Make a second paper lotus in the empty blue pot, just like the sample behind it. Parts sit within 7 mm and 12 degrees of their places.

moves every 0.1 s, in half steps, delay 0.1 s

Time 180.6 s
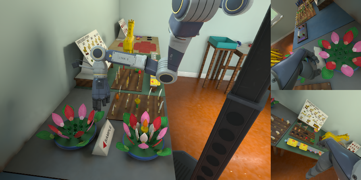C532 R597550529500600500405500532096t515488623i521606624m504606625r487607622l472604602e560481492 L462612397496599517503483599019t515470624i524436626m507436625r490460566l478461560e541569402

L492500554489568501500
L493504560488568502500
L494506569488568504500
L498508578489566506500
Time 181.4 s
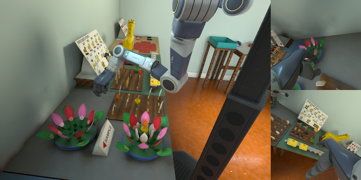C532 R597550529500600500405500532096t515488623i521606624m504606625r487607622l472604602e560481492 L464616433495600499587505549019t515470624i524436626m507436625r490460566l478461560e546573391

L535510608494558514500
L545510605494552514500
L552510602497548515500
L558510596500542516500
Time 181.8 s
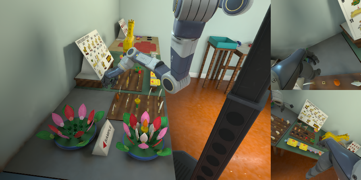C532 R598550529500600500405500532096t515488623i521606624m504606625r487607622l472604602e560481492 L474618457483599499598517511019t515470624i524436626m507436625r490460566l478461560e548573391

L564512591500538516500
L557520574499530514500
L541532551500520509500
L520544530501512502500e506492520
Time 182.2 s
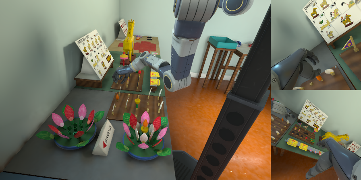C532 R598550529500600500405500532096t515488623i521606624m504606625r487607622l472604602e560481492 L484624472474597502596526491019t515470624i524436626m507436625r490460566l478461560e549572393

L501552511500504496500
L491552500501500493500
L487546498
L490534498501500497500
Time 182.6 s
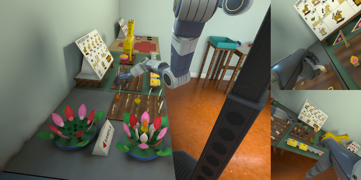C532 R598550529500600500405500532096t515488623i521606624m504606625r487607622l472604602e560481492 L483634473478597502597522491019t515470624i524436626m507436625r490460566l478461560e548570397

L495520498
L498510496
hold
hold
